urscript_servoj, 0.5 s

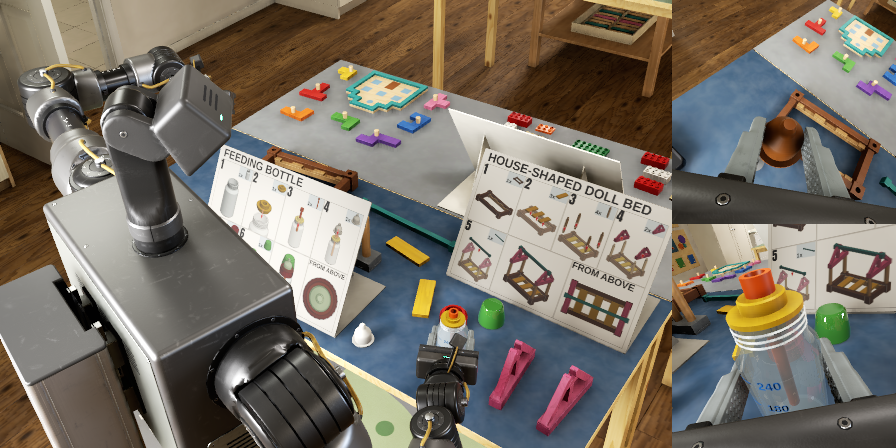R joints 13 9 -39 82 -6 -7 -165, 566 20 72, 74 65 -19, 66 -75 0, 59. L joints 90 89 -95 99 -52 -41 -47, 481 736 309, 53 57 -63, 73 -69 -1, 34. Torso joints 794. Base. Camera -191 -753 1197, 43 66 -61, 81 -58 -6
servoj([0.2213, 0.1531, -0.6884, 1.4321, -0.1096, -0.1144, -2.8833]) # right
rq_move(118) # right
servoj([1.5744, 1.5587, -1.6568, 1.7365, -0.8999, -0.7207, -0.8156]) # left
rq_move(177) # left
set_torso([0.794])
set_base([0.000, 0.000, 0.0000])

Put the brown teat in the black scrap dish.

servoj([0.2220, 0.1528, -0.6880, 1.4292, -0.1108, -0.1135, -2.8829]) # right
rq_move(151) # right
servoj([1.3952, 1.6412, -1.8058, 1.6130, -0.5409, -0.6972, -0.8514]) # left
rq_move(195) # left
set_base([0.000, 0.000, -0.0001])
